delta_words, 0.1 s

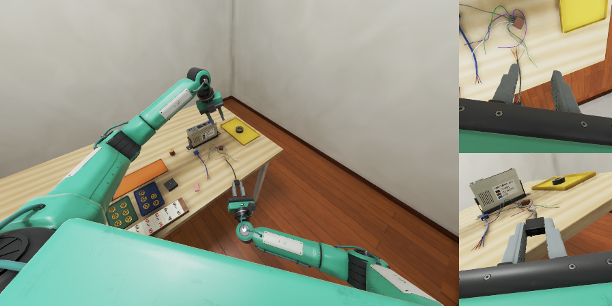R 36 647 371, -14 -4 99, 98 14 14, 25. L -58 448 612, 28 96 6, 93 -29 23, 43. Camera 685, 0 75 66, 100 0 0

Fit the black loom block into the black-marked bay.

R left 3 up 26 away 7 tipnear 1 ccw 3 tipleft 7 close 25 L right 1 up 10 near 7 tipnear 2 cw 1 tipright 1
